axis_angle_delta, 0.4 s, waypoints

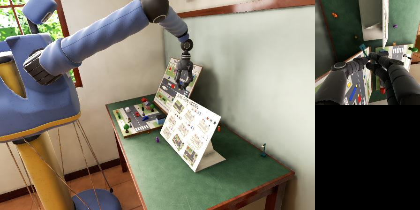R 823 -192 287, -13 5 -99, -97 18 14, 0, tips 0 -10 176, 15 12 179, -15 6 176. Base. Camera 199 -1271 702, 34 85 -39, 91 -41 -10

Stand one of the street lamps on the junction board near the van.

position: -6.7 13.0 -1.5; rotation: 0.00 0.05 1.00 18.3; thumb: 0.0 0.5 -0.2; index: 0.0 -0.8 -0.3; middle: 0.0 0.0 0.0
base: 0.0 0.0 0.0
